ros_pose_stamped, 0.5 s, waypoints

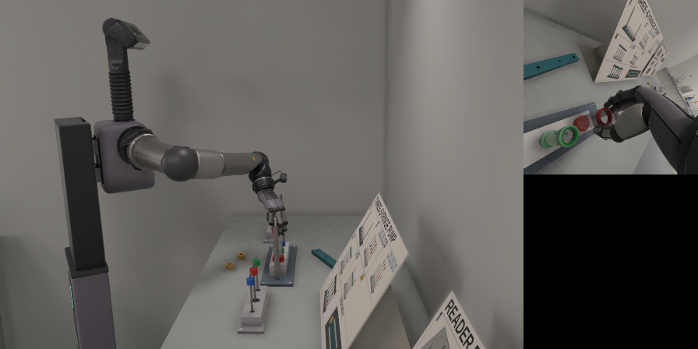R 378 -407 132, 0 0 -100, -1 -100 0, 32, tips 12 17 105, 20 62 106, 5 63 106, -8 33 52. Base. Camera -221 -1710 604, 39 90 -21, 91 -40 -4
pose: {position: {x: 0.3784, y: -0.4073, z: 0.1324}, orientation: {x: 1.000, y: -0.004, z: 0.000, w: 0.000}}
gripper: {position: 0.0324}
thumb: {thumb_x: 0.0121, thumb_y: 0.0172, thumb_z: 0.1047}
index: {index_x: 0.0201, index_y: 0.0619, index_z: 0.1056}
middle: {middle_x: 0.0054, middle_y: 0.0625, middle_z: 0.1057}
ring: {ring_x: -0.0080, ring_y: 0.0335, ring_z: 0.0517}
base: {forward: 0.0000, left: 0.0000, turn_left: 0.000}

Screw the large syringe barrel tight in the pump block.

pose: {position: {x: 0.3786, y: -0.4073, z: 0.1320}, orientation: {x: 0.924, y: 0.382, z: -0.002, w: -0.003}}
gripper: {position: 0.0323}
thumb: {thumb_x: 0.0122, thumb_y: 0.0170, thumb_z: 0.1047}
index: {index_x: 0.0201, index_y: 0.0626, index_z: 0.1055}
middle: {middle_x: 0.0054, middle_y: 0.0615, middle_z: 0.1057}
ring: {ring_x: -0.0080, ring_y: 0.0338, ring_z: 0.0547}
base: {forward: 0.0001, left: 0.0000, turn_left: 0.000}
